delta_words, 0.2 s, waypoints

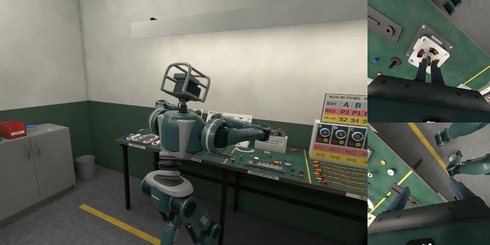R 227 485 1283, 2 100 1, -84 2 -55, 100. L 114 504 1528, 0 100 4, -99 0 12, 13. Base. Camera 611, 0 23 97, 100 -2 0

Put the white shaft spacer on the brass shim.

L down 5 close 13 B500500500
